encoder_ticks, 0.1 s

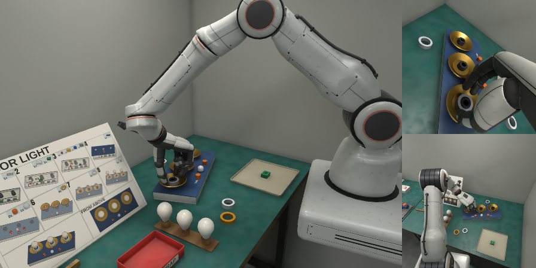R joints -11 44 92 -60 78 115, 632 -20 67, 1 -1 -100, -23 -97 1, 46, tips 22 33 177, 34 100 178, 9 100 178, -14 57 94, -30 56 84. Torso joints 576. Base. Camera 151 775 594, 39 -84 -37, -91 -41 -1
1919,2548,3092,1371,2939,3354,46,22,33,177,34,100,178,9,100,178,-14,57,94,-30,56,84,576,0,0,2048

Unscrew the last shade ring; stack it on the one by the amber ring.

1949,2629,2940,1434,3141,3396,47,21,32,177,34,101,178,9,100,178,-14,57,93,-30,55,84,576,0,0,2048
